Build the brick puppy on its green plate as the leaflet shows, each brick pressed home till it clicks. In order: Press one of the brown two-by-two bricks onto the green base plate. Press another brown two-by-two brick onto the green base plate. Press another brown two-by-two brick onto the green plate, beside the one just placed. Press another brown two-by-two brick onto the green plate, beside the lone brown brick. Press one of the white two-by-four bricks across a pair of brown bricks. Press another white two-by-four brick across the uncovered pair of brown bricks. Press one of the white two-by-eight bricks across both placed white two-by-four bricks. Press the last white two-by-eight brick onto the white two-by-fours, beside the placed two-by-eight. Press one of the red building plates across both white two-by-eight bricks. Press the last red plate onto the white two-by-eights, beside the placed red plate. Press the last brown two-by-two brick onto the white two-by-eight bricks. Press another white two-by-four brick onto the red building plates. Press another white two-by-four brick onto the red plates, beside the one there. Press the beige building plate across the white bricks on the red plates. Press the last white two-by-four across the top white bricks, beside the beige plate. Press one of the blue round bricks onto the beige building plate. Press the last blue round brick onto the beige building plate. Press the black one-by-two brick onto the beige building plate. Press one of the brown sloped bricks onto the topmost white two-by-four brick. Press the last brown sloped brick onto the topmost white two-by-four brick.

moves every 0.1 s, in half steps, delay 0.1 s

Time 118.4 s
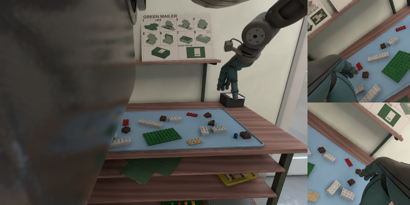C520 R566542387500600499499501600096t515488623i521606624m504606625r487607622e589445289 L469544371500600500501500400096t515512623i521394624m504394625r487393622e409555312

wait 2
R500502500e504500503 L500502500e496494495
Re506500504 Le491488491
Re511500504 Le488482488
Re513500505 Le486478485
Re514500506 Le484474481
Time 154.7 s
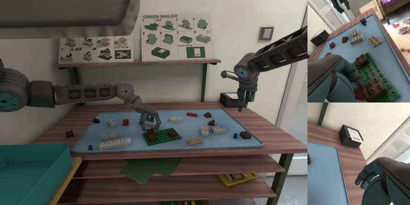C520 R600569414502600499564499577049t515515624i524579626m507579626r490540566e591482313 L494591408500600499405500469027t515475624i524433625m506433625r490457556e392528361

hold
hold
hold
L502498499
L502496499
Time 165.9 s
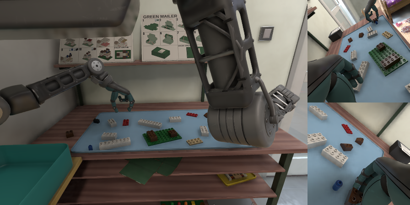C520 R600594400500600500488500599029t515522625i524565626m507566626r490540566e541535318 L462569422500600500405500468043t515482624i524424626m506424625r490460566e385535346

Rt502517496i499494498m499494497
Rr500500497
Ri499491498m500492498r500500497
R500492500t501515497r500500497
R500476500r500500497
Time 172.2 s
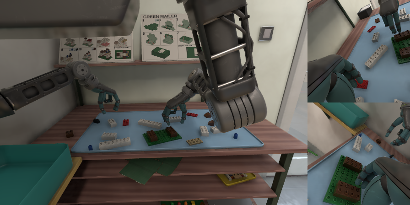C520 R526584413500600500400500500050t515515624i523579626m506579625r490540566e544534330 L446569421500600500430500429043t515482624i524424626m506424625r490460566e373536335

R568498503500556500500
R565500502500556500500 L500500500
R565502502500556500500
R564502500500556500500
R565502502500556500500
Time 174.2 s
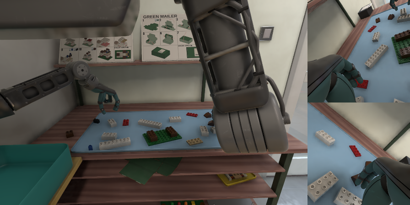C520 R575586414499600500488500599050t515515624i523579626m506579625r490540566e540534312 L446569421500600500430500429043t515482624i524424626m506424625r490460566e374536335

hold
R500510500501502497500
R499520503
R498534501
R499536503
R500530500
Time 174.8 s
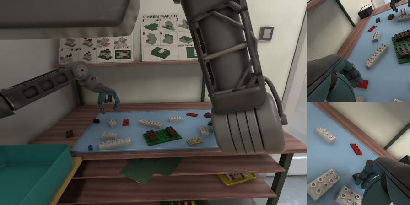C520 R575591414500600500489500599050t515515624i523579626m506579625r490540566e539534312 L446569421500600500430500429043t515482624i524424626m506424625r490460566e374536335

R500518500
R500508500499500498500
hold
hold
hold
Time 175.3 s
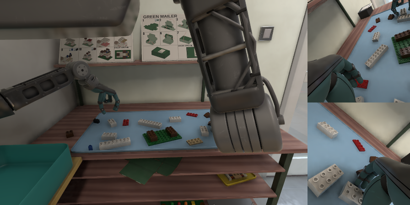C520 R575594414501600500488500599050t515515624i523579626m506579625r490540566e538535313 L446569421500600500430500429043t515482624i524424626m506424625r490460566e374536335

R500502500t500505500i500494500m500495500
R503504501501498502500
Rt500505500i500494500m500495500
Rt500504500i500494500m500495500
Rt500504500i500494500m500495500
Rt500504500i500494500m500495500
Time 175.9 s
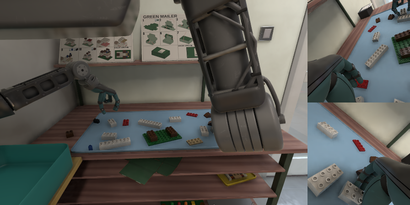C520 R575595414500600500488500599035t515521625i523570626m506572625r490540566e539534313 L446569421500600500430500429043t515482624i524424626m506424625r490460566e374536335

Rt500505500i500494500m500495500
Rt500500499i500498500m500495500
Ri500499499m500495500
Rt500506499i500495499m500499499
Rt501513498i500493498m500498498r500500498
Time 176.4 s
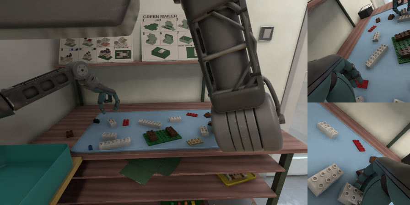C520 R575595414500600500488500599030t515521624i523565626m506566626r490540566e539534313 L446569421500600500430500429043t515482624i524424626m506424625r490460566e374536335

Rt501518497i499491498m500496498r500500497
Rm500494498r500500497
R497492499r500500497
R498476501t502515497r500500497
R490458498500494500500i499490497r500500497
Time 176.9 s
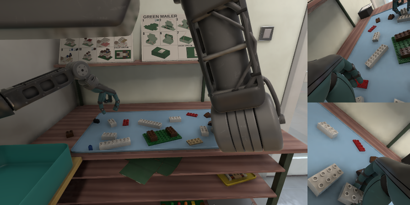C520 R575594414500600500488500599027t514524624i524565626m506567625r490540561e539534312 L446569421500600500430500429043t515482624i524424626m506424625r490460566e374536335

R478444495500484500500
R454450491500468500500t503515496r500501497
R428466488500454500500
R411484485500444500500e516492488
R404494486500442500500r500501499e514492493
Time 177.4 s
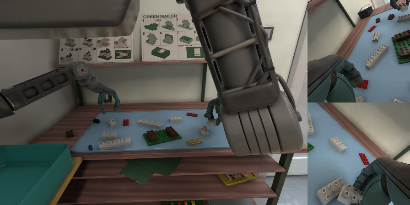C520 R567584413500600500469500595027t515524624i524565626m506566625r490541557e542532309 L446569421500600500430500429043t515482624i524424626m506424625r490460566e374536335

R406498485498440501500e516492501
R408498485498440501500
R406498485500440500500i498491497r500501499
R406498485500442500500
R406500485498442501500
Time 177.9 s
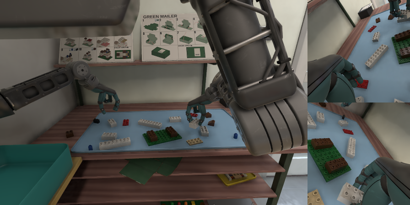C520 R540583409501600500422500563027t515524624i524565626m506566625r490543556e547530309 L446569421500600500430500429043t515482624i524424626m506424625r490460566e374536335

R409500486499440503500
R409500486501440502500e507504537
R406500485500442500500
R405500484500442500500
R408500485498442501500
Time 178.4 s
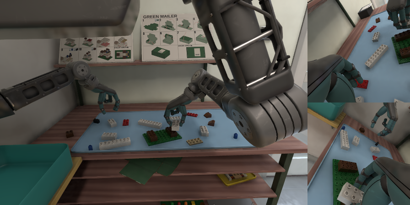C520 R517583405501600500401500517027t515524624i524565626m506566625r490543556e550531318 L446569421500600500430500429043t515482624i524424626m506424625r490460566e374536335

R416500487498446501500
R424502490500452500500
R438504490500460500500
R454506491498470501500e481508529
R469508495498480501500
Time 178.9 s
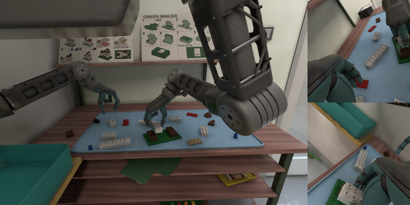C520 R498583403501600500403501474027t515524624i524565626m506566625r490543556e547532329 L446569421500600500430500429043t515482624i524424626m506424625r490460566e374536335

R483510497501490502500
R495508498
hold
hold
hold
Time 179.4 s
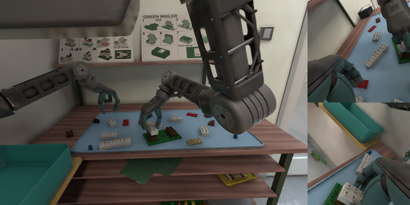C520 R495585402500600500405500468027t515524624i524565626m506566625r490543556e546533330 L446569421500600500430500429043t515482624i524424626m506424625r490460566e374536335

hold
R499504503497504499500
R495510504497506499500
R495512504
R498512501500502500500
R500510500
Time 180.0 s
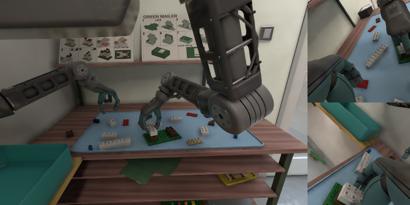C520 R494586403500600499404500471027t515524624i524565626m506566625r490543556e545533331 L446569421500600500430500429043t515482624i524424626m506424625r490460566e374536335

R500508500
hold
hold
R501504497t503524494i498486496m500491497r500500501
R502510495t504534488i497481493m499486494
R501514493
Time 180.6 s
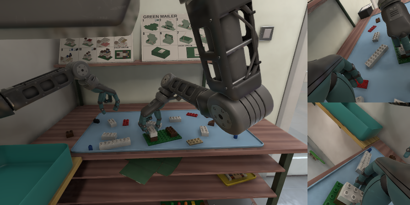C520 R494588403500600500404500471026t516524624i524565625m506566625r490543556e545533330 L446569421500600500430500429043t515482624i524424626m506424625r490460566e374536335

R503518492t504534487i497480493m499486494
R502520490r500500499
R502520490
R503520488
R503522488t504535487i498481494m500486494
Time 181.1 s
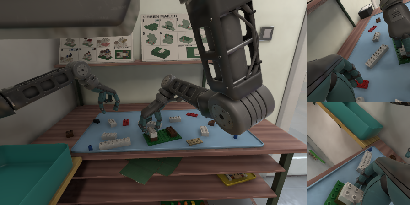C520 R494589402500600500404500471026t515524624i523564625m505565624r490543556e545533330 L446569421500600500430500429043t515482624i524424626m506424625r490460566e374536335

R503522488
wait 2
R502510495t502518495i499491497m500493497
R500502500t500501500i500499500m500499500
R499500503t500498500i500502500m500502500
R501498502500500500500t500496500i500504500m500504500
R500488500t500492499i500512499m500511500r500499503
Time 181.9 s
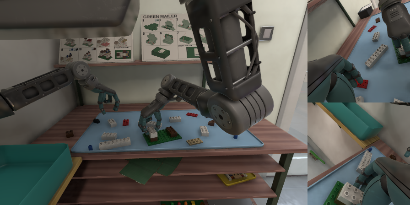C520 R494588403500600499404500471031t515521624i524567626m506568624r490543556e545533331 L446569421500600500430500429043t515482624i524424626m506424625r490460566e374536335

R500476500t500491500i500514500m500512501r500499505
R502466499t500495500i500509500m500507501r500499505
R508464503500502500500r500499506
R532468507500506500500t500501500m501500500r500499505
R561474511500512500500i500499500r500499504
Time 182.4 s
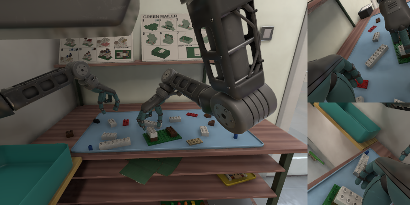C520 R496581403500600500404500473050t515514624i524579625m506578625r490541564e548532330 L446569421500600500430500429043t515482624i524424626m506424625r490460566e374536335

R588484513500516500500e530486483
R604494516500520500500e531486481
R606500517500522500500e530484483
R609500518499522498500e532482489
R609500518499520498500e530482492
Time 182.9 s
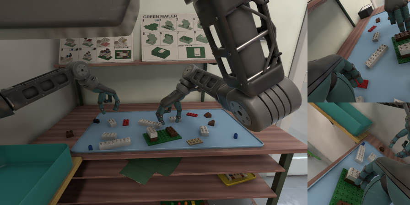C520 R521579407500600499401500489049t515515624i524579625m507578625r490540566e555528326 L446569421500600500430500429043t515482624i524424626m506424625r490460566e373536335

R609502518500520500500e527484496
R609506518500522500500
R606512517500522500500
R592520515499518498500
R575524513501514497500
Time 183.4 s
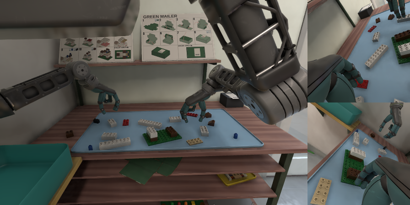C520 R548581411500600499400500507049t515515624i524579625m507578625r490540566e561524326 L446569421500600500430500429043t515482624i524424626m506424625r490460566e373536335

R556526511502510499500
R541522507500508500500
R524518504
R510512502499502498500
R503506501
